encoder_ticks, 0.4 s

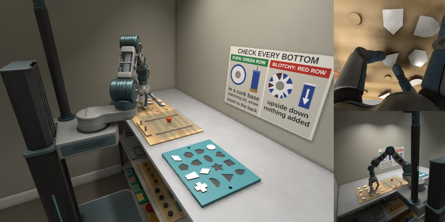R joints 7 -66 33 102 0 45 8, 434 321 41, 0 0 -100, 63 77 0, 28, tips 0 -24 158, 123 0 138, 0 23 157, -123 0 139. Torso joints 588. Base. Camera 25 -924 558, 39 83 -40, 90 -43 -1
2133,1298,2427,3206,2046,2561,2138,28,0,-24,158,123,0,138,0,23,157,-123,0,139,588,0,0,2048

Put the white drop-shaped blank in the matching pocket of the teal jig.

2133,1297,2429,3207,2046,2557,2138,19,0,-19,158,124,0,138,0,18,157,-124,0,138,588,0,0,2048
